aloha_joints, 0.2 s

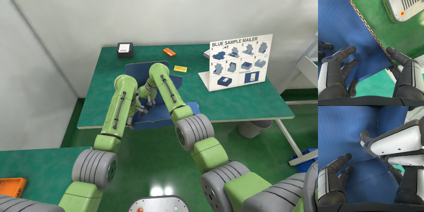R joints -17 26 47 23 56 -104 -46, 612 74 70, 3 43 -90, -11 90 43, 93, tips 19 -53 147, 18 56 146, -18 51 147, -18 -53 146. L joints -12 -8 78 32 45 -127 22, 524 102 58, 1 -1 -100, -82 57 -1, 70, tips 19 43 147, 18 -43 146, -18 -43 146, -18 43 147. Torso joints 683. Base. Camera 100 -6 722, 60 -3 -80, -5 -100 0
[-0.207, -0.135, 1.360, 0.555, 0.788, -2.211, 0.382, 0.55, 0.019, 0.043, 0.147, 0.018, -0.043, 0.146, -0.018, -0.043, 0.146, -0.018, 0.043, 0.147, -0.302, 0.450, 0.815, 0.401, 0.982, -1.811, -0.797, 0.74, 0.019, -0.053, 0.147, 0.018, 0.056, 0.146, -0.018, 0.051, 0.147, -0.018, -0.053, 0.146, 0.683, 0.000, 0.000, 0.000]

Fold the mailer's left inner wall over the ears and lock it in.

[-0.173, -0.342, 1.535, 0.683, 0.822, -2.208, 0.452, 0.53, 0.019, 0.040, 0.147, 0.018, -0.043, 0.146, -0.018, -0.043, 0.146, -0.018, 0.043, 0.147, -0.334, 0.446, 0.848, 0.394, 0.911, -1.849, -0.726, 0.42, 0.019, -0.053, 0.146, 0.018, 0.016, 0.144, -0.018, 0.042, 0.147, -0.018, -0.053, 0.146, 0.682, 0.000, 0.000, 0.000]
